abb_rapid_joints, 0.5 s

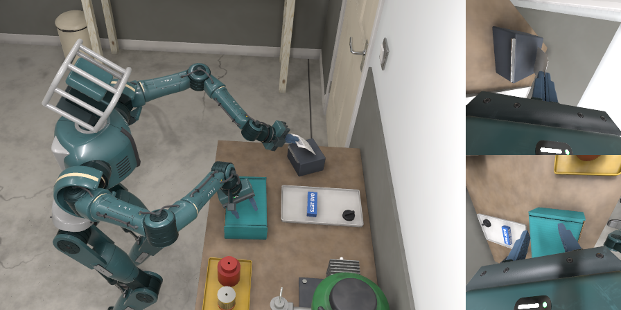R joints 105 30 -106 97 83 -71 -38, 539 -102 153, 36 2 -93, -89 -30 -35, 57. L joints 93 32 -107 79 33 -66 4, 703 253 156, 79 35 -50, 46 20 87, 0. Torso joints 350. Base. Camera 577 -1166 1547, -5 69 -73, 100 9 1
T_ROB_R: MoveAbsJ [105.3,29.6,-105.9,97.4,82.5,-71.3,-37.7], vmax, fine, tool0;
T_ROB_R: g_MoveTo 57.0;
T_ROB_L: MoveAbsJ [93.4,31.6,-107.5,79.1,32.6,-66.0,3.6], vmax, fine, tool0;
T_ROB_L: g_MoveTo 0.2;
Set_torso [349.5];
Set_base [0.0,0.0,0.0];

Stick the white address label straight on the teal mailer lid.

T_ROB_R: MoveAbsJ [105.3,28.3,-106.6,93.4,84.0,-70.5,-62.9], vmax, fine, tool0;
T_ROB_R: g_MoveTo 38.9;
T_ROB_L: MoveAbsJ [98.8,32.7,-106.0,91.1,36.0,-72.3,2.4], vmax, fine, tool0;
T_ROB_L: g_MoveTo 2.6;
Set_torso [350.5];
Set_base [-0.1,0.2,0.0];
